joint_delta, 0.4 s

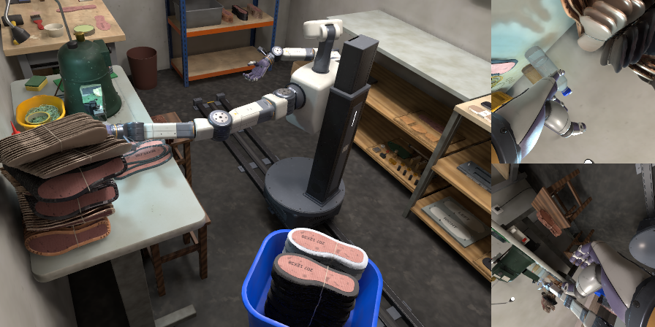R joints 72 52 -78 105 -42 40 -72, 518 -25 742, -3 95 31, 11 31 -94, 47, tips 15 16 124, 21 78 125, 4 78 125, -13 78 122, -28 80 110. L joints 86 84 -76 27 -46 -15 -56, 329 1041 950, 22 60 77, -24 -73 64, 96, tips 14 -7 124, 27 -143 96, 4 -153 102, -13 -55 121, -27 -57 109. Torso joints 344. Base. Camera -762 1407 1706, 50 -57 -65, -72 -69 6

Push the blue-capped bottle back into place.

R500500500500500500500499t500500500i500500500r500500500l500500500 L514469509439390517590500t500500500i500499500m500500500r500500500l500500500 B500500500
